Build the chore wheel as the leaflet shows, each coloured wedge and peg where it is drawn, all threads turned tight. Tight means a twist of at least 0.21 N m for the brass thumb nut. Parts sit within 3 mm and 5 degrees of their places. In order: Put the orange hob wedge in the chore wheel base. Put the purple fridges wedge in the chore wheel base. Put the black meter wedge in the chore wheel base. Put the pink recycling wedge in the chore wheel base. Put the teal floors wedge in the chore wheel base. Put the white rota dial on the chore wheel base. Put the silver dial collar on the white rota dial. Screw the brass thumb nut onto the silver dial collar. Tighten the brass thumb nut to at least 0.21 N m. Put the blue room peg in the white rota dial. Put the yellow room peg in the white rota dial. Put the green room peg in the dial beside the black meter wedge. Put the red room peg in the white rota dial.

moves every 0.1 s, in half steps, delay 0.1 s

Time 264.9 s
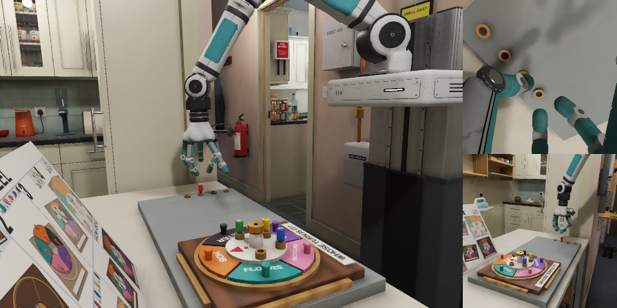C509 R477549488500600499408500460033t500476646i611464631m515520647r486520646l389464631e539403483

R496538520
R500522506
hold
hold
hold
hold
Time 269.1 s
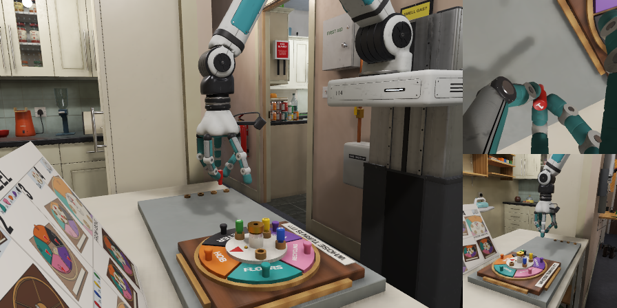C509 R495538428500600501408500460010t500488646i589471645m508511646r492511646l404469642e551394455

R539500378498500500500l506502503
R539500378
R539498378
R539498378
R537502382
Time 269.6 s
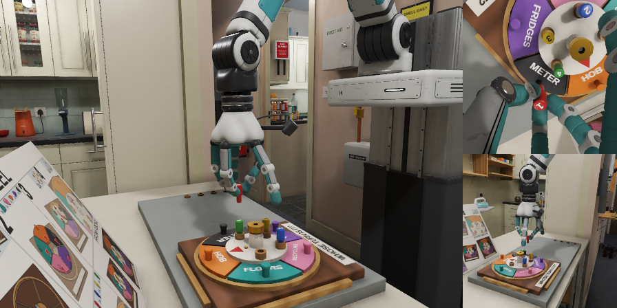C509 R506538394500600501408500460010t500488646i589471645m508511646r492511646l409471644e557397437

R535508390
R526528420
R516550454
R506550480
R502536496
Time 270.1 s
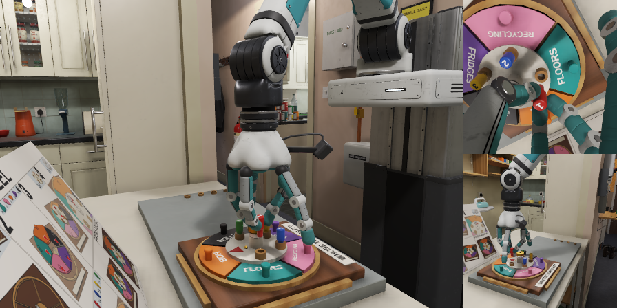C509 R513546371500600501408500460010t500488646i589471645m508511646r492511646l410471644e560408423

R500516504
hold
hold
hold
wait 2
R500498506
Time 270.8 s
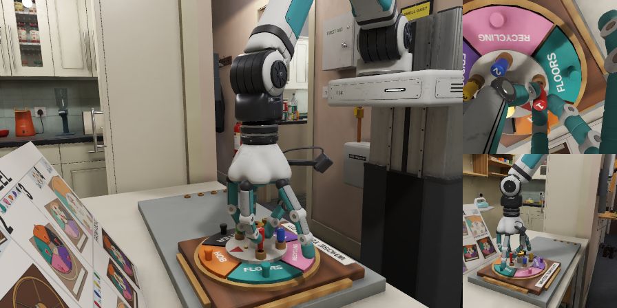C509 R513550371500600500408500460010t500488646i589471645m508511646r492511646l410471644e559411422

hold
hold
hold
R502500502
R504502502
R504506502
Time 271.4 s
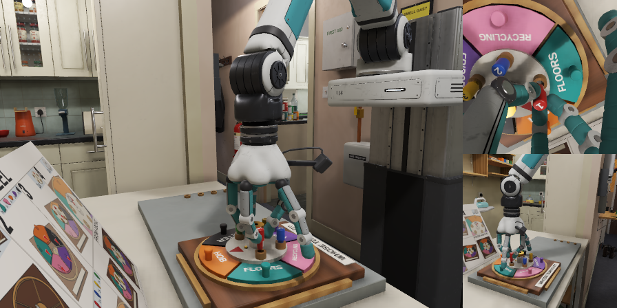C509 R513550371500600500408500460010t500488646i589471645m508511646r492511646l410471644e558411422

R502510504
R500510504
R500508502
R502508502
R502506502
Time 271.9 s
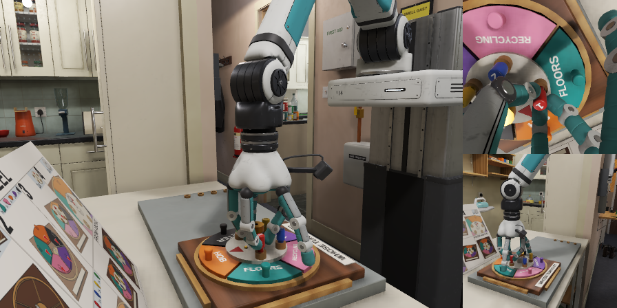C509 R513553371500600500408500460010t500488646i589471645m508511646r492511646l410471644e558413421

hold
hold
Rt500509495m495494496r504493496l501500501
R500496502t500503499m498498499r501498499l501500500
Rt500499500m500501500r500501500l500500499
Rl499500500
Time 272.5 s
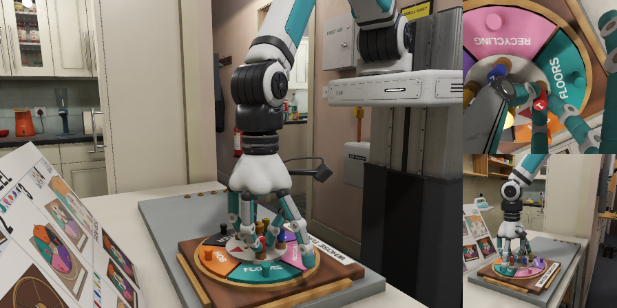C509 R513554371500600500408500460011t500487646i589471645m508511646r492511646l410471645e558413421

Rt500499499m501501499r500501499l499500500
hold
Rt500497500m502502500r498502500
Rt500492500i508497496m504505500r496506500l493498496
Ri515495491l487496492
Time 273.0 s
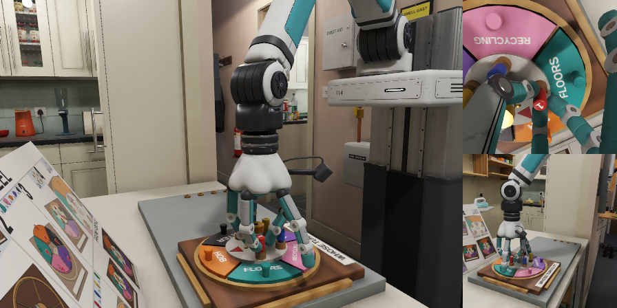C509 R513554371500600500408500460015t500485646i589471645m509513646r491513646l409471645e558413421

Rt500495500i518494489l483494489
R502496504i514496490m501502501r499501501l486495490
R502482504t500497501i510497492m502504501r498503501l490496492
R500466502t500493500m504506500r496505500l494498495
R502442504t500490500m506508500r494508500
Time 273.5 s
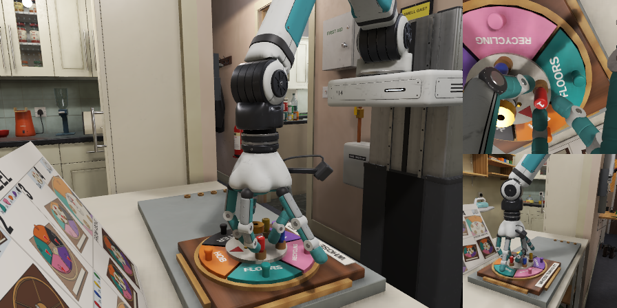C509 R513552371500600500408500460029t500477646i608465634m513518647r487518647l391465633e558412421

R504422508t500489500m507510500r493510500l498500498
R510404520t500489500i504499496m507510500r493510500l499500499
R520398538t500489500m507510500r493510500
R530412558t500492500l497499497
R538434574i502499498
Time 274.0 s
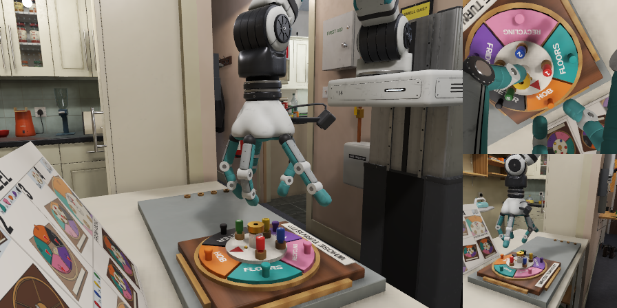C509 R515531375500600500408500460059t500462647i610465632m522530646r478530646l389464631e565396430

R538456572r498502500
R532472564m501501500
R522484548i504498496
R516490532
R510494516i503499497
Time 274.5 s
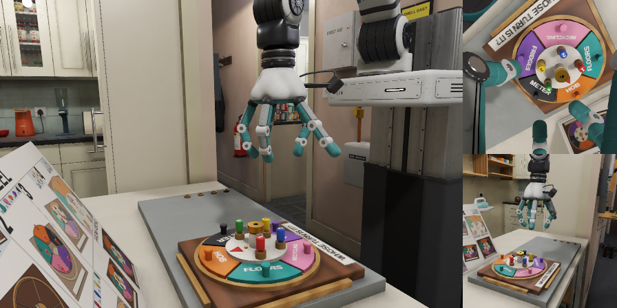C509 R523519392500600500408499460070t500457647i610464632m525534646r475535646l388464630e574383442

hold
hold
R500500504
hold
hold
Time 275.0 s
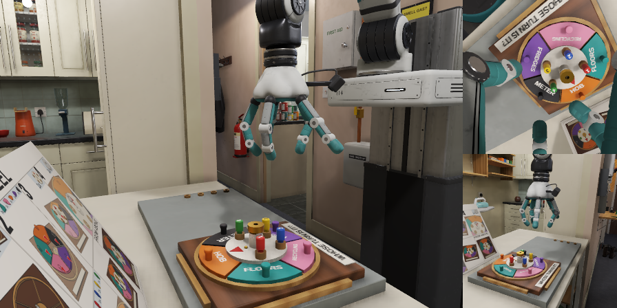C509 R525519394500600500408500460070t500457647i611464631m525535646r475535646l388464630e575382443

hold
hold
hold
hold
hold
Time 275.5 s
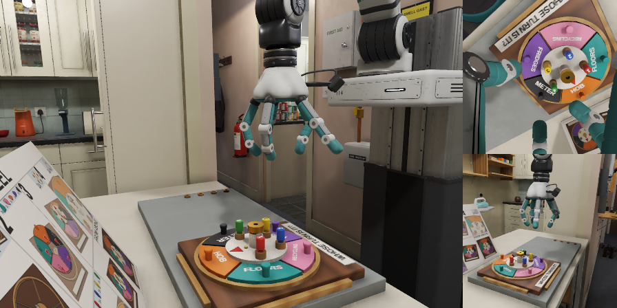C509 R525519394500600500408500460070t500457647i611464631m525535646r475535646l388464630e574382443

hold
hold
hold
hold
hold
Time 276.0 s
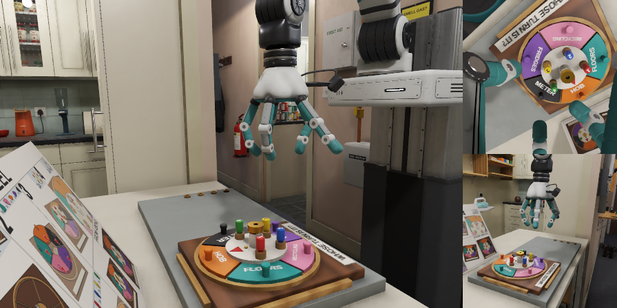C509 R524519394500600500408500460070t500457647i611464631m525535646r475535646l388464630e574382443

done
